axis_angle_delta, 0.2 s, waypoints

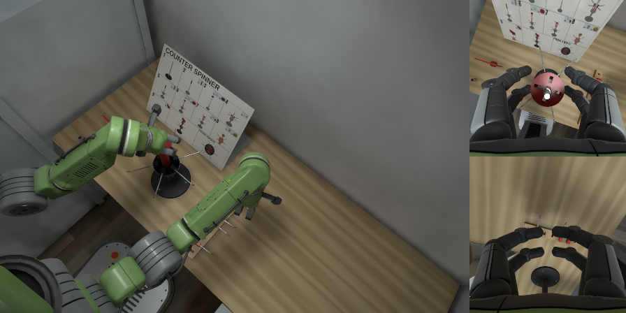R 529 -340 987, 1 -8 -100, -98 -17 0, 11, tips 18 -14 131, 18 14 131, -18 14 130, -18 -14 130. L 508 -32 1124, 48 9 -87, 18 -98 -1, 51, tips 18 34 147, 18 -34 146, -18 -35 147, -18 35 147. Base. Camera 224 -389 1938, 40 17 -90, 54 -84 8

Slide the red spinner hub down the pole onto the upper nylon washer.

right gripper: 1.1; index: 0.0 0.0 0.0; middle: 0.0 0.0 0.0; ring: 0.0 0.0 0.0
left position: 0.0 0.0 0.0; gripper: 5.2; index: 0.0 0.0 0.0; middle: 0.0 2.7 -0.7; ring: 0.0 -2.7 -0.7
base: 0.0 0.0 0.0
